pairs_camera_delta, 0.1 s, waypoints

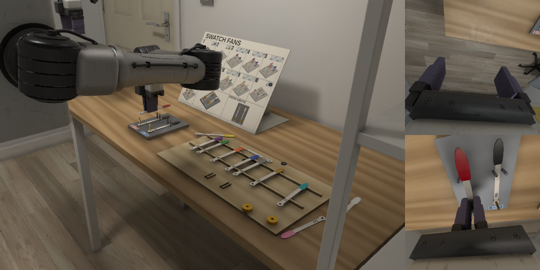R -177 -94 1247, -1 90 44, 65 34 -68, 9. L -462 -380 1305, -1 90 44, 63 35 -70, 94. Base. Camera 538, 0 -90 -44

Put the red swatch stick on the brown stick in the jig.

R: position x=-6 y=-4 z=+7 rotation rx=+0.3 ry=+0.8 rz=+0.2 grip=-9 | L: position x=+0 y=+0 z=+0 rotation rx=+0.0 ry=+0.1 rz=-0.1 | base forward=+0 left=+0 turn_left=+0.0
